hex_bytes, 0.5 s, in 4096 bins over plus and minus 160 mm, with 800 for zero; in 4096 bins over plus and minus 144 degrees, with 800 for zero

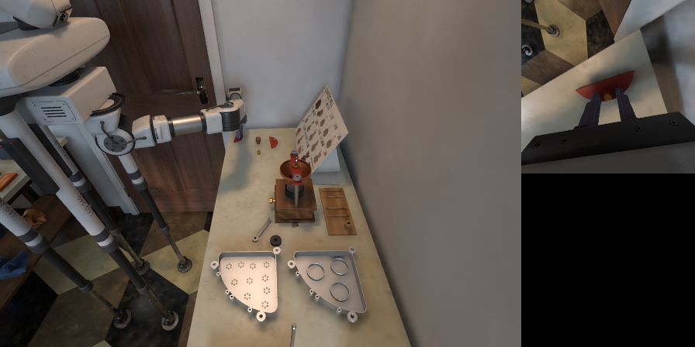R -152 760 1171, 0 100 -1, 28 1 96, 28. Base. Camera 786, -3 67 74, 100 5 0

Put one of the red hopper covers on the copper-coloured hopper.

802803828800800800FF3800800800
